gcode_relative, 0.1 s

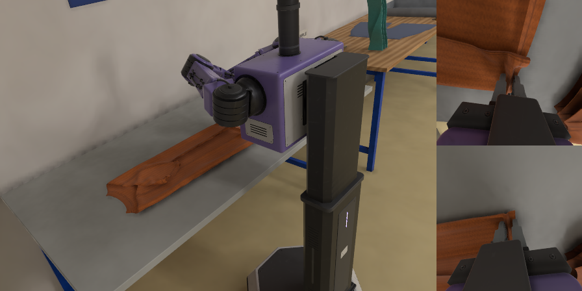R 564 -151 817, 1 0 -100, 0 -100 0, 16. L 356 -151 817, 0 -1 -100, 0 -100 1, 17. Base. Camera -564 836 1557, 67 -55 -50, -69 -71 -13

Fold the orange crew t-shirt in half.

T1 G91 G1 X0.0 Y0.0 Z0.0 A0.0 B0.0 C0.0 S9.8
T2 G91 G1 X0.0 Y0.0 Z0.0 A0.0 B0.0 C0.0 S9.9
